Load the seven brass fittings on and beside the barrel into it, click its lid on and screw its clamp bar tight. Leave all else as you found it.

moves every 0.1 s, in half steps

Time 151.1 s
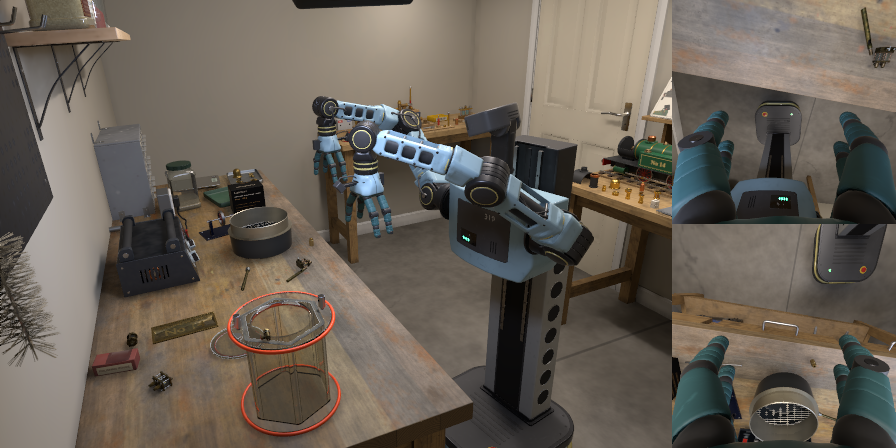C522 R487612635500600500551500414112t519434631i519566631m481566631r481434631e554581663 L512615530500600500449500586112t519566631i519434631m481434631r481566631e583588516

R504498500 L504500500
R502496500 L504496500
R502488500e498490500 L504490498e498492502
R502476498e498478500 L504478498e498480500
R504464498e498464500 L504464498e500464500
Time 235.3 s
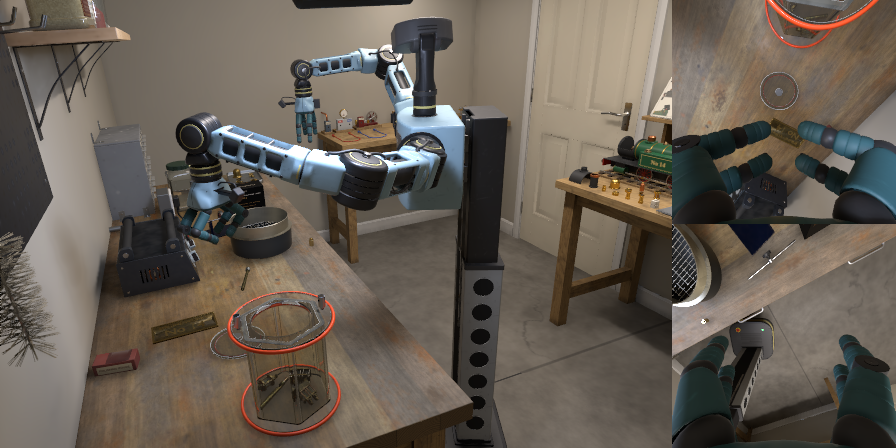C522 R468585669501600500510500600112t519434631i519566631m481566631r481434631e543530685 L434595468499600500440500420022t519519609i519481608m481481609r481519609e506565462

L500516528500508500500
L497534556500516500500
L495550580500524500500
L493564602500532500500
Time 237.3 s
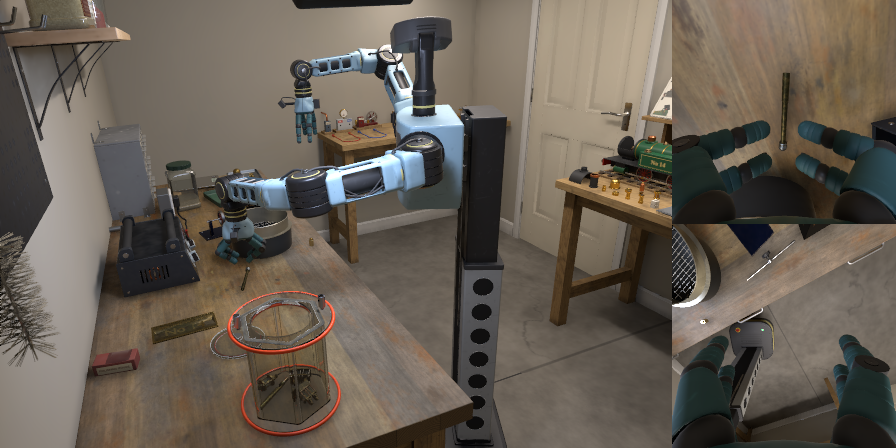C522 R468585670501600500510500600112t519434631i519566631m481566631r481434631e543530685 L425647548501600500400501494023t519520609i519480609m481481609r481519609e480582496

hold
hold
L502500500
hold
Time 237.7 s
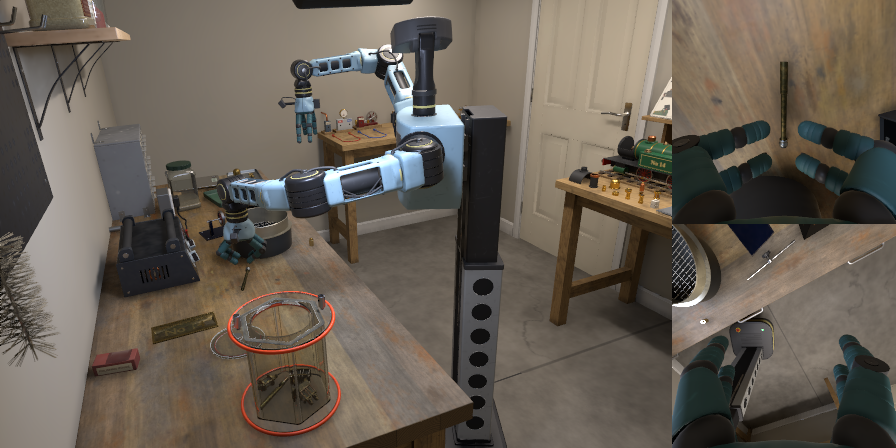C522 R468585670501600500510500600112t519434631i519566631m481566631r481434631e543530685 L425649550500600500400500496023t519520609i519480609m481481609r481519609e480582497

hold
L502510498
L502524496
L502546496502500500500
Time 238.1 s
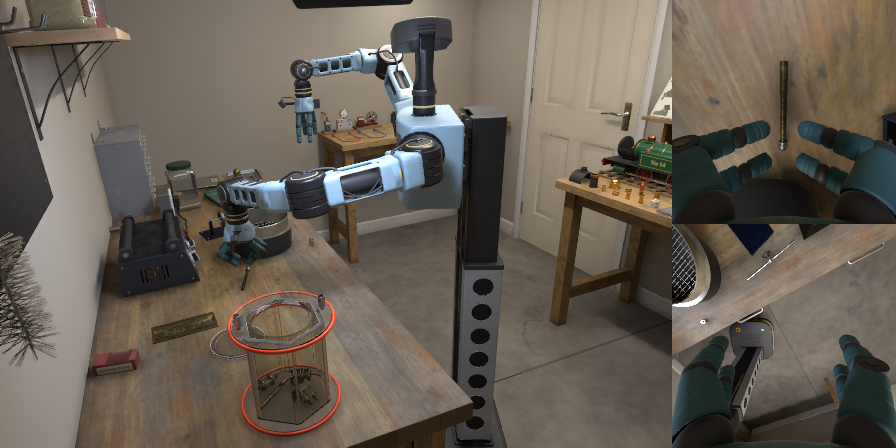C522 R468585670501600500510500600112t519434631i519566631m481566631r481434631e543530685 L425651550500600500400500496023t519520609i519480609m481481609r481519609e480583498

L502560496502498500500
L502562496
L502552496
L502538498
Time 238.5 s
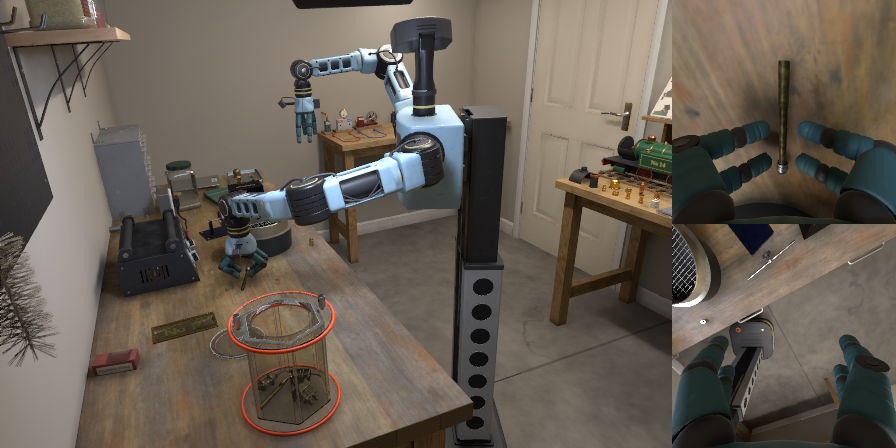C522 R468585670501600500510500600112t519434631i519566631m481566631r481434631e543530685 L425659550500600500400500495023t519520609i519480609m481481609r481519609e480587499

L502524498
hold
hold
L502504498
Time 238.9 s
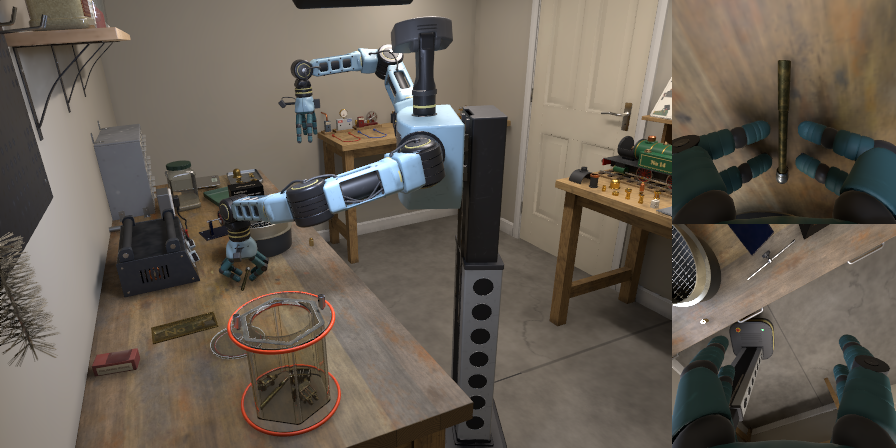C522 R468585670501600500510500600112t519434631i519566631m481566631r481434631e543530685 L425662550500600500400500495023t519519609i519480609m481481609r481519609e480588499

Lt500495500i500505500m500505500r500495500
hold
Lt500495500r500495500
Lt500496501i500504501m500504501r500495501
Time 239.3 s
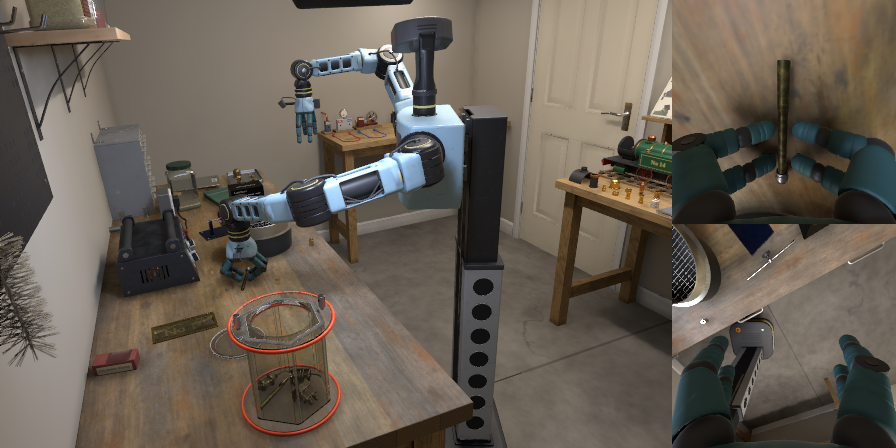C522 R468585670501600500510500600112t519434631i519566631m481566631r481434631e543530685 L425662550500600500400500495013t519514608i519485608m481485608r481514608e480588499

Lt500496501i500504501m500504501r500496501
Lt500496501i500504501m500504501r500496501
Lt500495500i500505500m500505500r500495500
Lt500495500i500505500m500505500r500495500
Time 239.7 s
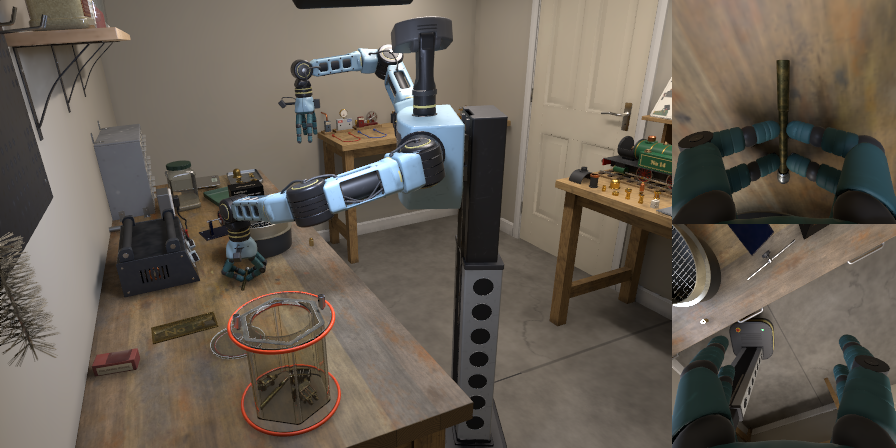C522 R468585670501600500510500600112t519434631i519566631m481566631r481434631e543530685 L425662550500600500400500495004t519509609i519489609m481489609r481510609e480588499

Lt500498498i500504497m500504497r500496497
Lt500494494i500511491m500511491r500489491
Lt500490489i500517483m500517483r500483483
Lt500489490i500518483m500518483r500482483
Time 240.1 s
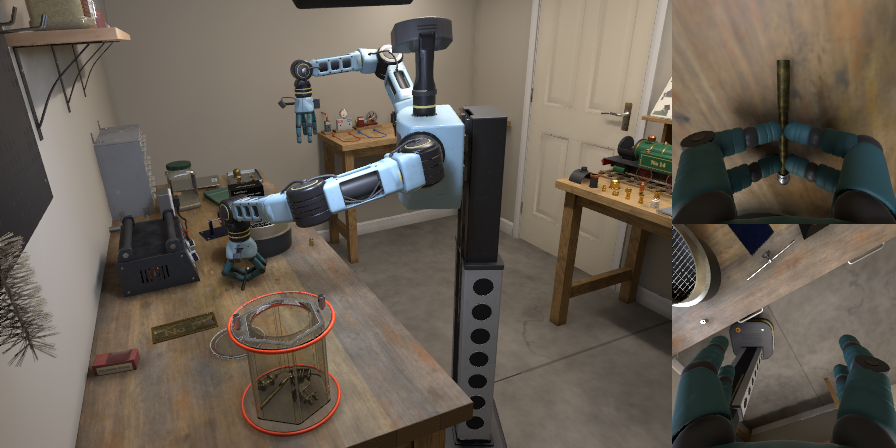C522 R468585670501600500510500600112t519434631i519566631m481566631r481434631e543530685 L425662550500600500400500495001t519508607i519491607m481491608r481508608e480589499

Lt500490492i500516486m500517485r500483484
L502500498t500491494i500514489
hold
L502500498m500515488r500484486
L502498498
L502494498
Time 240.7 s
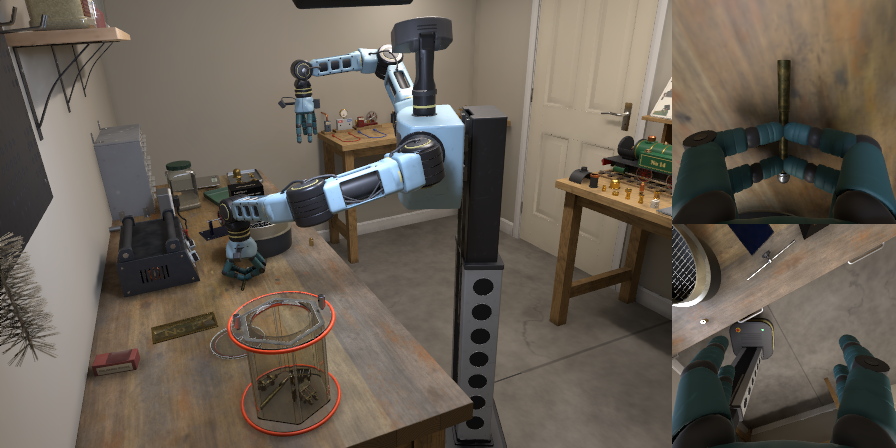C522 R468585670501600500510500600112t519434631i519566631m481566631r481434631e543530685 L425662550500600501400500495000t519507606i519493606m481493606r481507606e480588499

L502486498
L502466498
L504448498
L504442498
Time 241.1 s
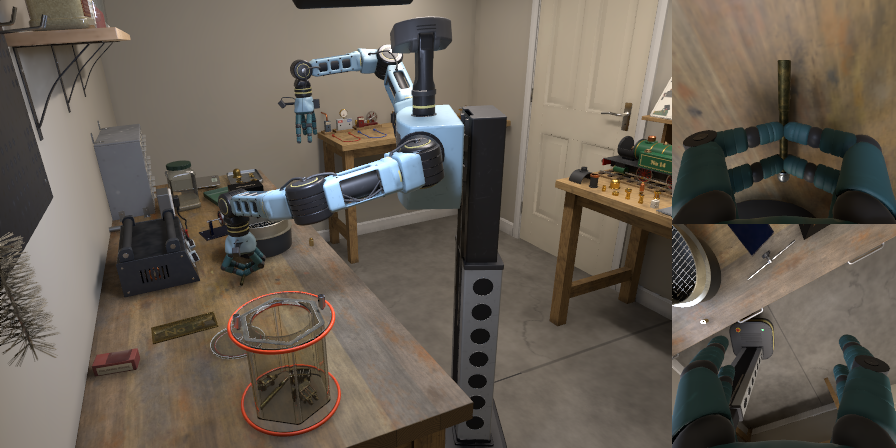C522 R468585670501600500510500600112t519434631i519566631m481566631r481434631e543530685 L425657550500600500400500495000t519507607i519493607m481493607r481507607e480587498

L504448500
L502464498
hold
hold
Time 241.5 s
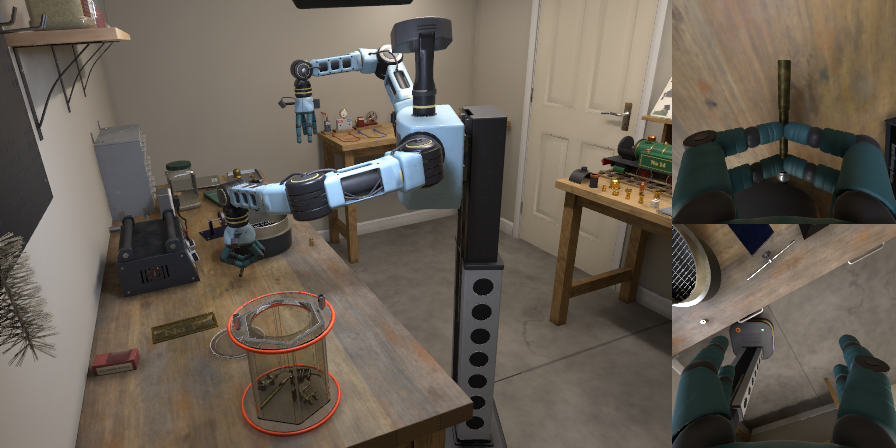C522 R468585670501600500510500600112t519434631i519566631m481566631r481434631e543530685 L425652550500600500400500495000t519507607i519493607m481493607r481507607e480584497

hold
hold
L500488488500494504500
L496476474502488506500
L493452446504474512500
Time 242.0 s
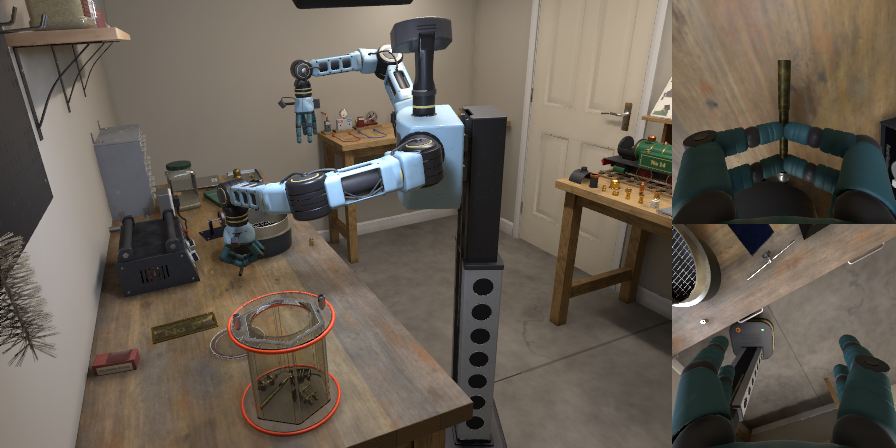C522 R468585670501600500510500600112t519434631i519566631m481566631r481434631e543530685 L425651549499600500400499494000t519507607i519493607m481493607r481507607e480583495

L489432420504462516500
L489414396506450522500
L489406382506446524500e551458407
L493402372506444524500
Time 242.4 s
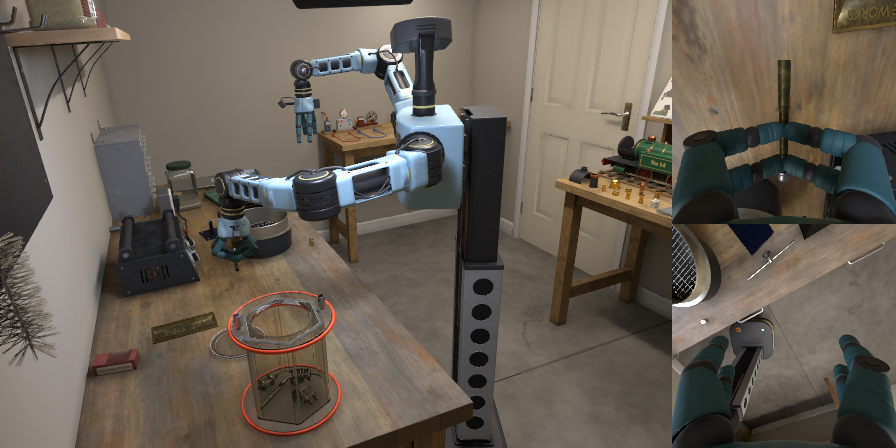C522 R468585670501600500510500600112t519434631i519566631m481566631r481434631e543530685 L422638534488599502405489470000t519507607i519493607m481493607r481507607e486578482

L497402368506444524500
L503402364506442524500
L510402360506442524500
L518406354506442524500
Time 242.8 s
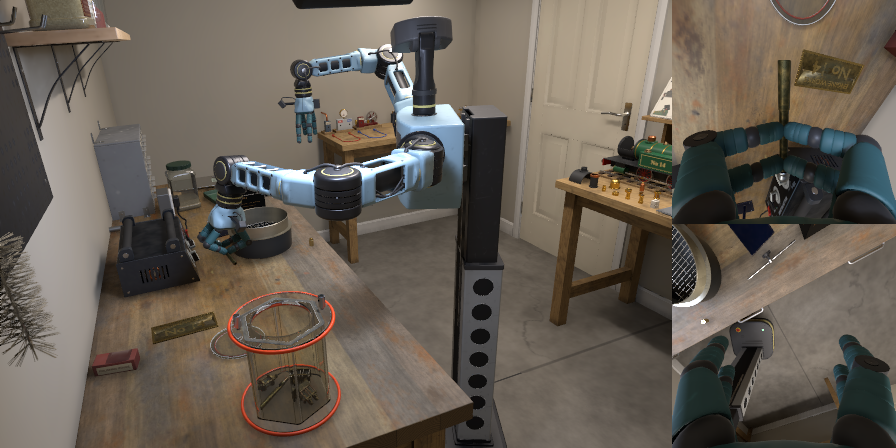C522 R468585670501600500510500600112t519434631i519566631m481566631r481434631e543530685 L422623513474597499422478442000t519507607i519493607m481493607r481507607e498573468

L526412348508442526500
L534418342510442526500
L542426336512444526500
L554436333514444526500
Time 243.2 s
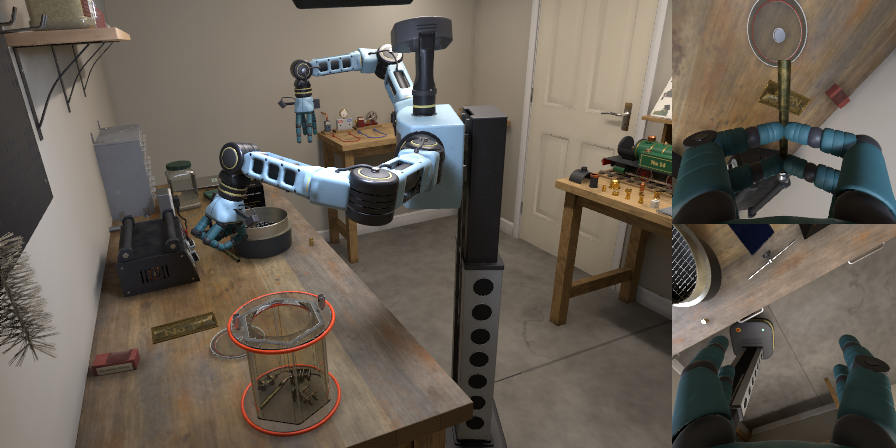C522 R468585669501600500510500600112t519434631i519566631m481566631r481434631e543530685 L426609488461592494448473419000t519507607i519493607m481493607r481507607e514572457

L564446333516446528500
L576458335518446530500
Re498500496 L586468339520448530500e642526476
L594476345522450530500e642532488
